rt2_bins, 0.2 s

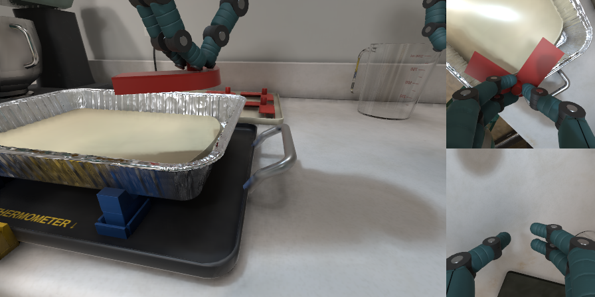R 466 -278 150, 1 0 -100, 99 15 1, 24, tips 0 -21 145, 12 20 146, -12 20 146. L 413 23 136, 2 1 -100, 62 -78 0, 3, tips 0 9 145, 12 -13 146, -12 -10 146. Base. Head 0 26. Camera 200 0 139, 90 0 -43, 0 -100 0

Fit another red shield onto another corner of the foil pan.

0 128 128 128 128 128 128 206 128 128 128 128 128 128 128 128 128 128 128 128 128 128 128 255 128 128 128 128 128 128 128 128 128 121 116 152 128 128
